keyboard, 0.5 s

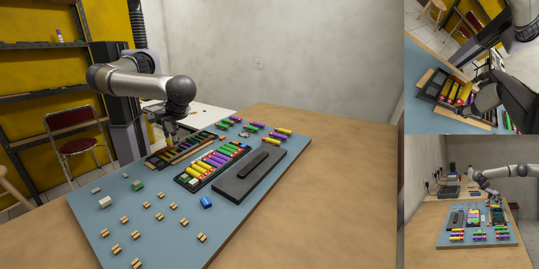R -110 271 518, 0 100 0, -50 0 87, 41, tips 12 4 105, 13 76 105, 5 38 52, -9 36 46. Base. Camera 350, -2 44 90, 100 4 0

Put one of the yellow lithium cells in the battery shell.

> a20 f8 s10 q13 x15
